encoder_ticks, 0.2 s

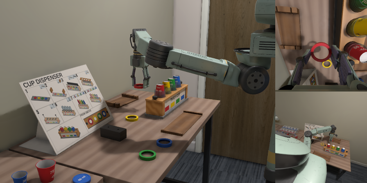R joints -29 104 86 85 76 95 37, 766 -150 143, 0 0 -100, -100 9 0, 60. Torso joints 617. Base. Camera 125 1189 507, 42 -87 -26, -90 -44 -1
1723,3236,3024,3020,2909,3130,2471,60,617,0,0,2048

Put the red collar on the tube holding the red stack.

1703,3285,2986,3061,2870,3171,2436,51,617,0,0,2048
